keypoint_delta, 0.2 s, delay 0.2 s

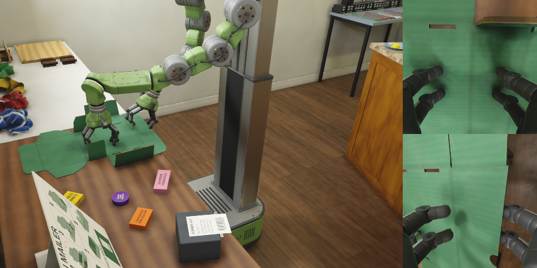R -259 794 1437, -42 88 -24, 76 48 43, 46, tips 18 -31 130, 18 31 131, -18 31 131, -18 -31 131. L -375 784 1263, 0 100 0, -87 0 -49, 72, tips 18 43 145, 18 -45 145, -18 -44 145, -18 42 145. Base. Camera 800, 2 50 87, 100 -3 0

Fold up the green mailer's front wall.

R482466490520518510518503509i500499500m500499500r500500500 L503515501515501506489500493t500500500i500506501m500504502r500504502
